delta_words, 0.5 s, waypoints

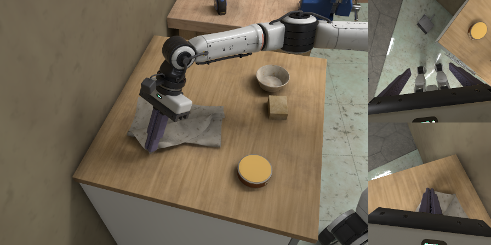R -125 693 495, -33 88 -33, -70 0 71, 3. L 356 551 241, 0 100 0, -47 0 88, 128. Camera 730, -4 77 63, 100 6 0

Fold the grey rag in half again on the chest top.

R left 4 up 35 away 17 cw 7 open 3 L right 0
